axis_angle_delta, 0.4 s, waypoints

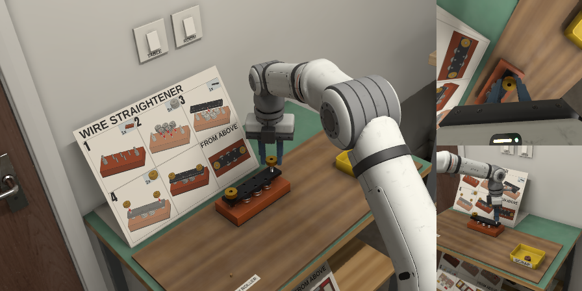R 548 -464 103, 0 -1 -100, -96 -29 0, 29. Camera 147 405 825, 44 -69 -57, -88 -47 -10

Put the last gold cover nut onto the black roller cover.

position: 0.0 0.0 -0.3; rotation: 0.27 -0.17 0.95 0.2; gripper: 1.9
